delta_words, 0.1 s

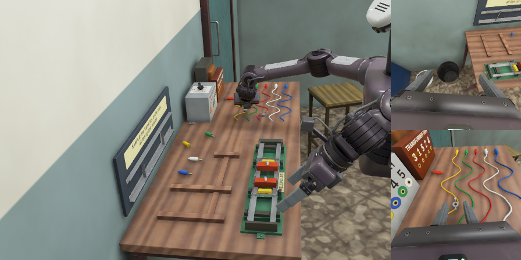R 167 801 1892, 4 61 79, 100 0 -5, 35. L 155 552 797, -65 73 20, 37 8 93, 110. Base. Camera 854, -4 44 90, 100 9 0

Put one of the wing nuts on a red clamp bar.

R left 1 down 10 away 13 tipaway 0 L right 0 tipaway 0 B500500500
